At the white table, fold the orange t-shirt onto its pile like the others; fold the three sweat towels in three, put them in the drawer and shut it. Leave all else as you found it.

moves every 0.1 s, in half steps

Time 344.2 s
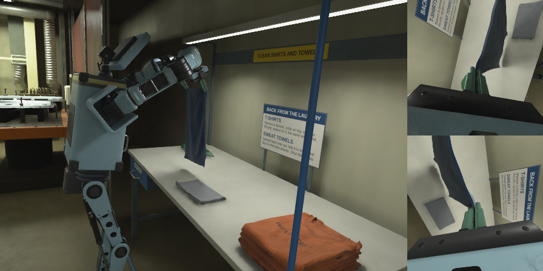C511 R506519661540587530575450543003e474492572 L475518715559580490425550457003e379512745

hold
hold
R515500509500500496500 L514500511502498497500
R530500520501500494500 L529500522505498496500
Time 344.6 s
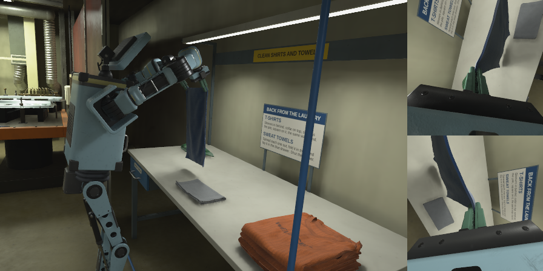C511 R508518663542586530574449543003e474492573 L477518717560580492426551457003e379512744

R539502528502500492500 L539502528506498494500
R544502528503502490500 L543502530507498492500
R545504529503502490500 L544502531507496492500
R545504529502500489500 L547500530509496493500
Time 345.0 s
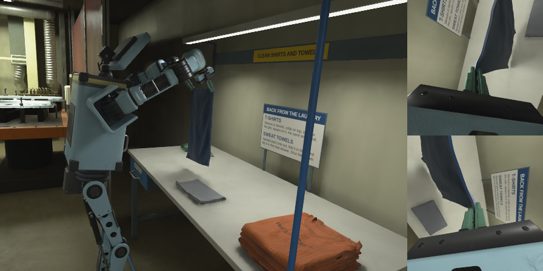C511 R517519669547583531572444541003e474494579 L486519723563577496429556458003e383513742

R547506530502500489500 L549502531509498493500
R551506532504502489500 L551504532510498492500
R554508534504502489500 L551506535510496492500
R555510533505502487500 L553506536508496491500
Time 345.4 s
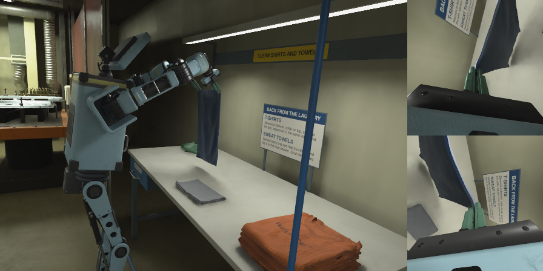C511 R527521675553579531568439540003e474497587 L495520729566575502432562461003e390513738

R560514536504502489500 L559510537508498491500
R564520538505500491500 L565516539508498491500
R565526539505500491500 L566524537509496493500
R559530535505500491500 L560532533507496492500
